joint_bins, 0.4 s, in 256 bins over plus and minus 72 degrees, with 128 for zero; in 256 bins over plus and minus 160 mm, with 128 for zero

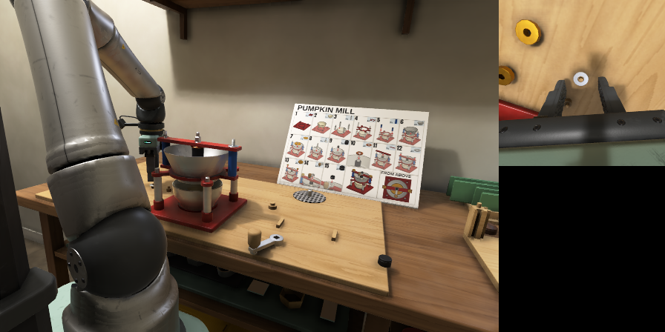R joints -77 27 -52 105 25 60 -105, 426 285 863, 0 1 -100, 86 50 0, 44. Torso joints 359. Base. Camera -199 -274 1117, 89 37 -26, 39 -92 5

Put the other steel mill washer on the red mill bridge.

128 130 130 130 129 124 128 103 128 128 128 128
